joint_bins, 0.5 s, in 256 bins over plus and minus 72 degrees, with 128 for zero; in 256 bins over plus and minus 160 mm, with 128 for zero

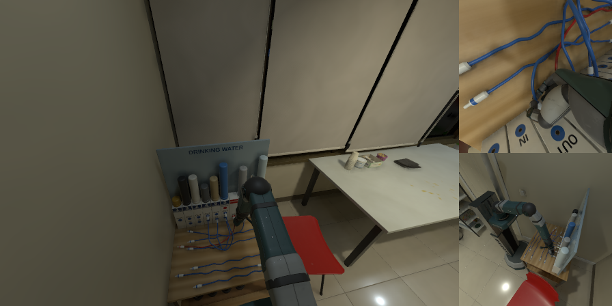R joints 2 69 91 -2 -110, 630 -59 831, 47 -58 -66, 0 75 -66, 0, tips 17 36 107, 19 54 109, 6 43 75. Torso joints 802. Camera 28 156 1775, 83 -16 -54, -19 -98 0

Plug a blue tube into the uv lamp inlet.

128 128 128 128 128 0 130 137 121 130 120 121 128 128 125 128
